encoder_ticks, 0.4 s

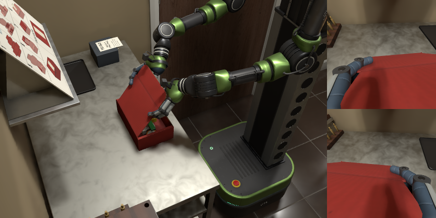R joints -9 -1 89 53 -54 48, 611 -67 1017, 78 12 -61, 19 -98 4, 26, tips 0 -18 145, 12 26 147, -12 25 146. L joints -9 -1 90 53 -53 48, 610 70 1017, 78 -11 -61, -17 -98 -4, 22, tips 0 15 144, 12 -26 148, -12 -24 146. Torso joints 836. Base. Camera 960 918 2013, -29 -61 -74, -90 43 0
1948,2039,3066,2655,1439,2589,26,0,-18,145,12,26,147,-12,25,146,1949,2034,3070,2652,1448,2595,22,0,15,144,12,-26,148,-12,-24,146,836,0,0,2048

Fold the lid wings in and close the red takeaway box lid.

1952,1986,2936,2996,1564,2070,7,0,-14,144,12,14,145,-12,19,145,1954,1983,2937,2998,1567,2068,7,0,14,144,12,-15,146,-12,-22,146,836,0,0,2048
